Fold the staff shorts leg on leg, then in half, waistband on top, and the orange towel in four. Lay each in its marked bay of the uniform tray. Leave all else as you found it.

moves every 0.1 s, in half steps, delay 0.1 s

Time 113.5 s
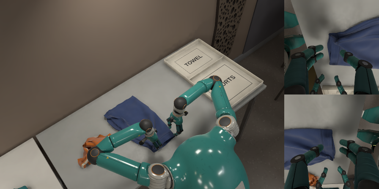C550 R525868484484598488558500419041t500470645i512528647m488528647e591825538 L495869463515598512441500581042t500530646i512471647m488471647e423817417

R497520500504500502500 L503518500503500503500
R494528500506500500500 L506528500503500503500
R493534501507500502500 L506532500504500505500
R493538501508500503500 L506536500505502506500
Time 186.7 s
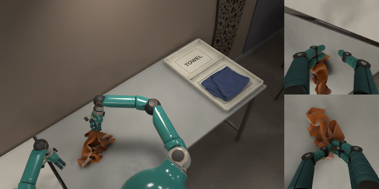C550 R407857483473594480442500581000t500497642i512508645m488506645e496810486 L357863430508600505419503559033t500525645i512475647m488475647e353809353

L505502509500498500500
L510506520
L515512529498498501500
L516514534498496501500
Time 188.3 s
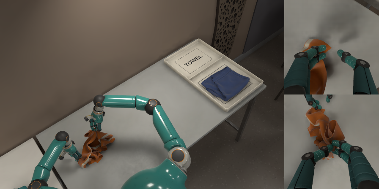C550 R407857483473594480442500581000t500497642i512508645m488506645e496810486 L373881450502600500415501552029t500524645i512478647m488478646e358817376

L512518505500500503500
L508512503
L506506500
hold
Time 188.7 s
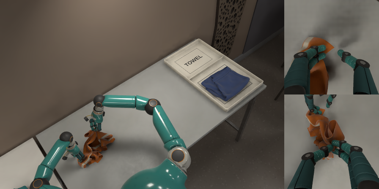C550 R407857483473594480442500581000t500497642i512508645m488506645e496810486 L376884450500600500415500552030t500524646i512477647m488477647e359819378

hold
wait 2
L500504500
L500506500
L500508500
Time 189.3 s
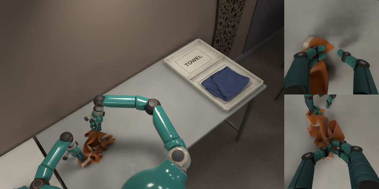C550 R407857483473594480442500581000t500497642i512508645m488506645e496810486 L376884450500600500415500552030t500524646i512477647m488477647e359819377

L500508500
L500510500
L500508500
L500508500
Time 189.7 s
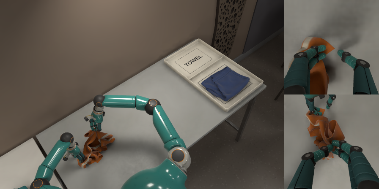C550 R407857483473594480442500581000t500497642i512508645m488506645e496810486 L375886450500600500415500552030t500524646i512477647m488477647e359820378

L500508500
L500510500
L500500500
Lm500499501
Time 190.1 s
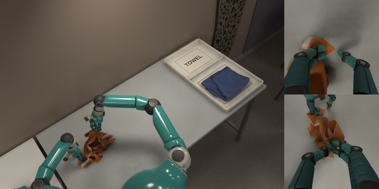C550 R407857483472594480442500581000t500497642i512508645m488506645e496810486 L376887450500600500415500552029t500524646i512478646m488478646e359820378

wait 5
L500504500
Lm500499501
hold
L498506501t500498500i500501500m500500501
Lt500494498i500504499m500504499
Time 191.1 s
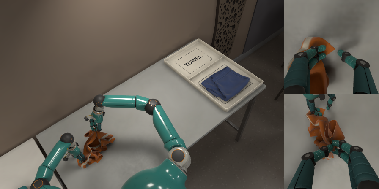C550 R407857483473594480442500581000t500497642i512508645m488506645e496810486 L376887450500600500415500552030t500524646i512477646m488478647e359820378

Lt500498500i500501500m500501500
Lt500494498i500504499m500505499
L499504498t500501501i500500501m500500501
Lt500495498i500504499m500504499
Lt500501501i500500501m500499501
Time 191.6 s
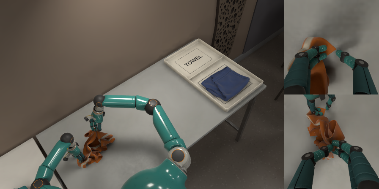C550 R407857483473594480442500581000t500497642i512508645m488506645e496810486 L376887450501600500415500552020t500518644i512481646m488481645e359820378

Lt500497499i500502499m500502500
L500504500t500502502i500500501m500499502
L500506500t500498500i500502500m500501501
Lt500501501i500500501m500499501
Lt500497499i500502500m500501500
Lt500490496i500507498m500507498
Lt500501500i500499500m500499501
Lt500495499i500504499m500503500
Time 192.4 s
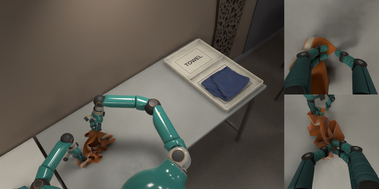C550 R407857483473594480442500581000t500497642i512508645m488506645e496810486 L376887450501600500415500552010t500512643i512486645m488486645e359820378

Lt500493498i500506498m500505499
Lt500486494i500511496m500509497
Lt500483491i500514494m500514495
L500504500t500489495i500510497m500510497
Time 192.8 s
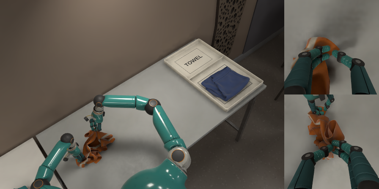C550 R407857483473594480442500581000t500497642i512508645m488506645e496810486 L375887450500600500415500552000t500505640i512492643m488491643e359820378

L500504500t500496499i500505499m500505499
Lt500511507i500493505m500493505
Lt500509505i500494503m500494503
Lt500501502i500499501m500499502
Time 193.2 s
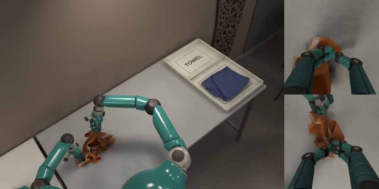C550 R407857483472594480442500581000t500497642i512508645m488506645e496810486 L375887450500600501415500552000t500505642i512494644m488494643e359820378

L500508500t500504502i500496502m500495503
Lt500501501i500498501m500497502
L500506500t500498500i500501501m500500501
Lt500492497i500505499m500504499
Lt500484492i500512495m500510496
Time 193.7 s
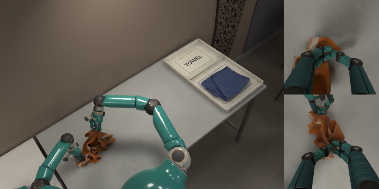C550 R407857483473594480442500581000t500497642i512508645m488506645e496810486 L375887450500600501415500552000t500505643i512494644m488495644e359820378

Lt500480488i500516492m500515493
L499504498i500515493
Lm500513494
hold
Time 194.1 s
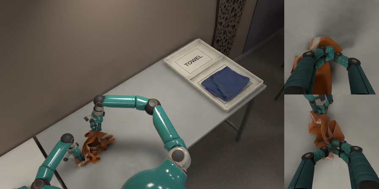C550 R407857483473594480442500581000t500497642i512508645m488506645e496810486 L375888450500600501415500552000t500500641i512498643m488499643e359821378

Lt500484490
Li500514493
hold
L500502500
L500496500
L500490500t500485491i500513494m500511495
L500486500500502500500t500493496i500506497m500505498
L500488500t500508502i500494501m500493502
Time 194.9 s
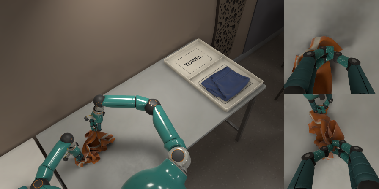C550 R407857483473594480442500581000t500497642i512508645m488506645e496810486 L376885450500600500415500553000t500501642i512497644m488498643e359820378

L500494500499504498500t500515504i500489502m500488503
L500496500499506498500i500489503m500488503
L502498499499506498500t500514503i500488502m500487502
L503498497499506498500m500492501
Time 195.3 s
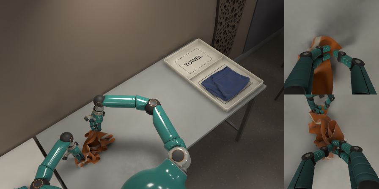C550 R407857483473594480442500581000t500497642i512508645m488506645e496810486 L376885450501600500417501556011t500515645i512487646m488487646e359819378

L502498496499506498500t500509500i500491500m500491500
L500498497499506498500t500505500i500494500m500494500
L502500499499504498500t500509500i500491500m500491500
L503500497499504498500
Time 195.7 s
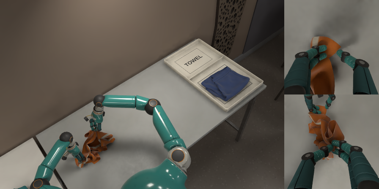C550 R407857483473594480442500581000t500497642i512508645m488506645e496810486 L376884449502600499419503559028t500523645i512478647m488478646e359819378

hold
L500500500
hold
hold
L502500496500498500500t500499500
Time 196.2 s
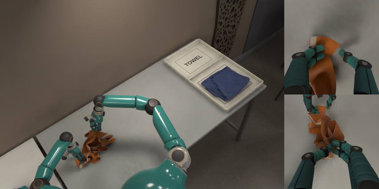C550 R407857483473594480442500581000t500497642i512508645m488506645e496810486 L376884449503600498420503560038t500528645i512473647m488473646e359819378

L503500492499494498500
L502500490499492498500t500496499i500503499m500503499
L502502490499492498500t500499500i500502500m500502500
L503502492499492498500t500497500i500502500m500502500
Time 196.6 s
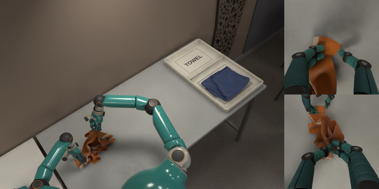C550 R407857483473594480442500581000t500497642i512508645m488506645e496810486 L377884447504600498417504556034t500526645i512475646m488475646e358819376

L505500493499494498500t500501501i500499501m500499501
L503500495500496500500i500500501m500500501
Lt500501500
Li500501500
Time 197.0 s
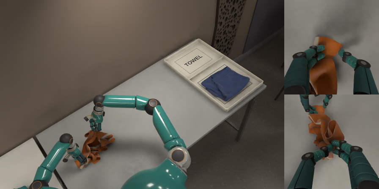C550 R407857483473594480442500581000t500497642i512508645m488506645e496810486 L377885446504600497415505553034t500526645i512475647m488475647e358819375

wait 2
L500502500m500500499
L500506500
L500510500
L500510500
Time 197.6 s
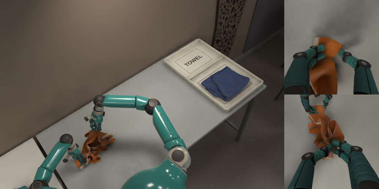C550 R407857483473594480442500581000t500497642i512508645m488506645e496810486 L377886446504600497415505553034t500526645i512475647m488475646e358820375

L500508500
L500508500
L500508500
L500500500
hold
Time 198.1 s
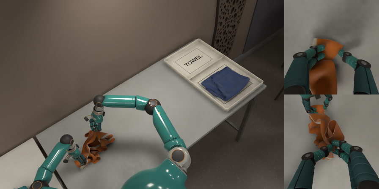C550 R407857483473594480442500581000t500497642i512508645m488506645e496810486 L377887446504600497415505553034t500526645i512475647m488475646e358820376

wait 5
L500502500i500499499
L500504500
L500506500
L502508499
Lt500501501i500500501
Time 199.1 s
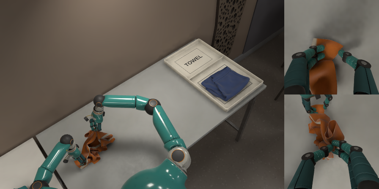C550 R407857483473594480442500581000t500497642i512508645m488506645e496810486 L377887446503600498415504553034t500526645i512474646m488475646e358820376

Lt500498500i500501500m500502500
Lt500491498i500507499m500507499
Lt500483495i500512497m500513497
L502506499t500481493i500514496m500514496
Lt500485495i500512497m500512497
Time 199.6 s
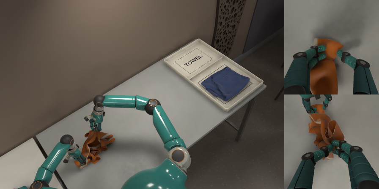C550 R407857483473594480442500581000t500497642i512508645m488506645e496810486 L378887446504600498415504553016t500515642i512482644m488483645e358821376

L500504500t500494499i500507499
L500504500t500501502i500502501m500502501
L500504500t500504504i500498502m500499502
L500506500t500505504i500497503m500498503
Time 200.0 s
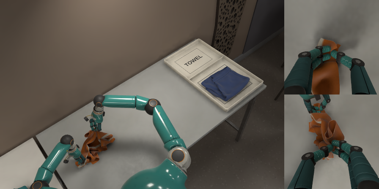C550 R407857483472594480442500581000t500497642i512508645m488506645e496810486 L378888446504600498415505553000t500507641i512490643m488491643e358821376

Lt500505503i500496502m500497502
Li500497502m500497502
Lt500507503i500496502m500496502
Lt500509503i500494502m500494502
L499506498t500511504i500493503m500492503
Lm500492502
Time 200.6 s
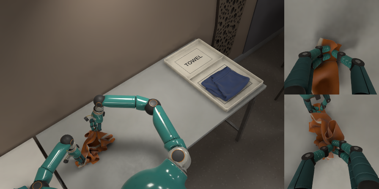C550 R407857483473594480442500581000t500497642i512508645m488506645e496810486 L378887446504600498415504553004t500509642i512488644m488489645e358821376

Lt500511504i500493502m500493502
Lt500506503i500497501m500497501
hold
L499508498t500501501i500502500m500502500
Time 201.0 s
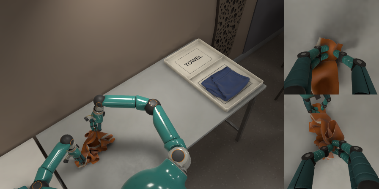C550 R407857483473594480442500581000t500497642i512508645m488506645e496810486 L378887446504600498415504553011t500512643i512485646m488485646e358821376

Lt500498500i500504499m500504499
L499506498t500495498i500507498m500507498
Lt500489495i500511496m500511496
L500506500t500485493i500513495m500513495
Lt500484492i500514494m500514494
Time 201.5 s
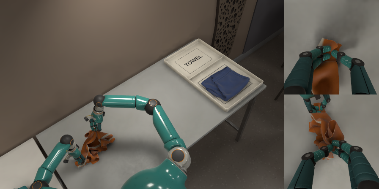C550 R407857483473594480442500581000t500497642i512508645m488506645e496810486 L377887446504600498415505553000t500505640i512493643m488494643e358821376

L500504500t500487494i500512495m500510496
L500506500t500490496i500511496m500506498
Lt500493497i500510497m500504499
Lt500495498i500508498m500503499
Lt500493497i500510497m500506498
Lt500487492i500515493m500511495
Lt500485492i500516493m500512495
Lt500485491m500512494
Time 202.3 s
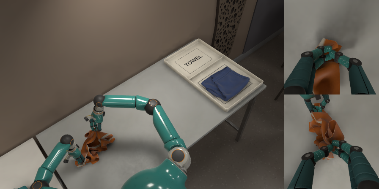C550 R407857483473594480442500581000t500497642i512508645m488506645e496810486 L378887446504600497415505553000t500501640i512494644m488498643e358821376

Li500516493
Lt500485491
hold
Li500517492
hold
L500506500
R500498500 L499496498
R500496500 L497482500501502502500
R503492500 L496466501504502505500
R504490499 L496456501504502505500
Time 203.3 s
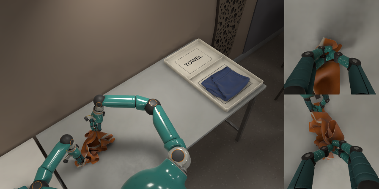C550 R407856483473594480442500581000t500497642i512508645m488506645e496810486 L377885446503600498416504554000t500501641i512494644m488498643e358819375

R506488498 L496454501503502503500
R507486499501500502500 L493454501503504500500t500484490
R507484499503500503500 L490454504505504496500
R509482498504500502500 L487456503505504493500
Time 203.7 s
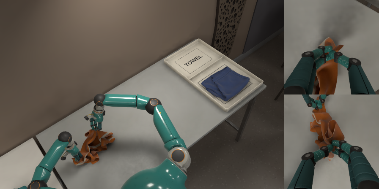C550 R408853483472594481442499582000t500497642i512508645m488506645e498808486 L376875447502600501417501555000t500501641i512494644m488498643e357815373

R510480499504500502500 L486456505505506493500
R511478501504500505500 L487456503505506496500m500512494
R511478501504500505500 L486456502505504496500
R511476501504500502500 L486456502505504493500
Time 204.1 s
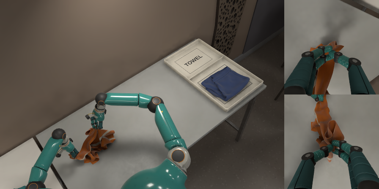C550 R410849483469594484442495581000t500497642i512508645m488506645e502806487 L373865447506600504419502559000t500501641i512494644m488499643e357811371

R510474499504500502500 L487456503505506493500
R510474499503500503500 L489456502505506493500i500517492
R513476499503500503500 L490456501505504493500
R513476499503500503500 L494456500506504495500
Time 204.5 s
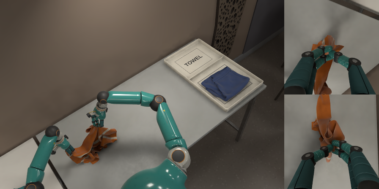C550 R413843483467594487442491581000t500497642i512508645m488506645e505803487 L371855448512599507422504562000t500501641i512494645m488499643e357809370

R510476499503500503500 L496454498506506495500
R511476498504500502500 L495454497505506493500
R511474498 L496454498505506493500
R510474496501500502500e511482498 L496454498506506495500
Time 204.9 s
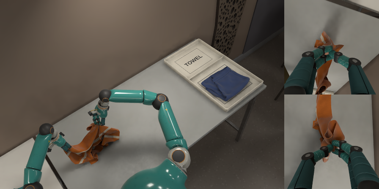C550 R415838483466593490443488581000t500497642i512508645m488506645e508801488 L370845447517598511425505565000t500501641i512495645m488499643e357806368

R511476498501500502500e514482498 L497454500506506495500
R510476499503500503500 L497456500508504493500e502484493
R509478498 L496462498505504493500e503482497
R509478498501500502500 L497464500505504496500
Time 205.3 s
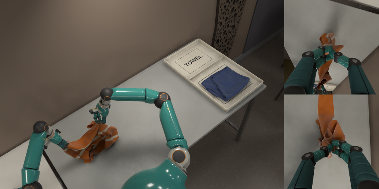C550 R417833482464593491443486581000t500497642i512508645m488506645e510797487 L369835447522596515427505569000t500501641i512495645m488499643e357802367

R507486499 L500478500503504497500
R504490499 L500484500503502497500
L500490500
R500498500 L500496500
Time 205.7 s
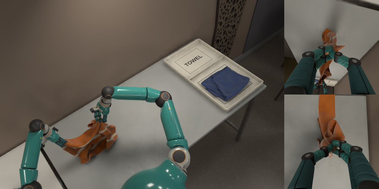C550 R418830482464593491443486581000t500497642i512508645m488506645e511796487 L369830447524596517429505570000t500501641i512495645m488499643e357801367

hold
hold
hold
hold
